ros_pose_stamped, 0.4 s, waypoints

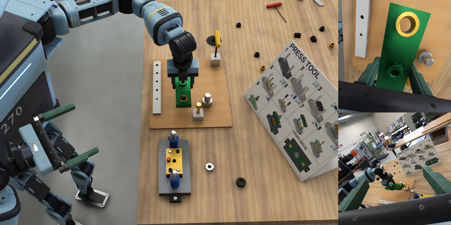R 410 -86 454, 56 83 -9, 77 -55 -33, 110. L 488 381 125, 1 1 -100, 92 38 1, 56. Base. Camera 771 -382 1102, -24 52 -82, 93 38 -3
right_pose: {position: {x: 0.4104, y: -0.0860, z: 0.4540}, orientation: {x: -0.702, y: -0.234, z: -0.533, w: 0.411}}
right_gripper: {position: 0.1100}
left_pose: {position: {x: 0.4879, y: 0.3813, z: 0.1250}, orientation: {x: 0.556, y: 0.831, z: 0.005, w: 0.000}}
left_gripper: {position: 0.0557}
base: {forward: 0.0000, left: 0.0000, turn_left: 0.000}

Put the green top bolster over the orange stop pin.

right_pose: {position: {x: 0.4099, y: -0.0864, z: 0.4544}, orientation: {x: -0.701, y: -0.235, z: -0.533, w: 0.411}}
left_pose: {position: {x: 0.5498, y: 0.2392, z: 0.1761}, orientation: {x: 0.556, y: 0.831, z: 0.004, w: 0.006}}
left_gripper: {position: 0.0457}
base: {forward: 0.0000, left: 0.0002, turn_left: 0.000}
